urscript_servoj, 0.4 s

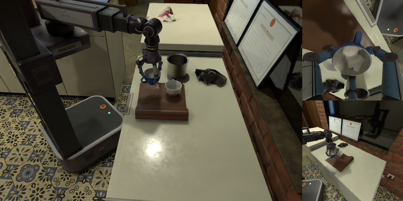R joints 66 54 54 0 -90 -132, 272 -501 122, 0 0 -100, 41 91 0, 75, tips 0 -48 146, 38 23 146, -39 22 146. Torso joints 610. Camera -285 -1135 732, 48 55 -68, 76 -66 0
servoj([1.1528, 0.054, 0.054, -0.0009, -1.5700, -2.3024])
rq_move(120)
set_thumb([0.000, -0.048, 0.146])
set_index([0.038, 0.023, 0.146])
set_middle([-0.039, 0.022, 0.146])
set_torso([0.610])

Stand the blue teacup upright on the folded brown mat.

rq_move(146)
set_thumb([0.000, -0.038, 0.145])
set_index([0.020, 0.015, 0.142])
set_middle([-0.020, 0.015, 0.142])
set_torso([0.570])
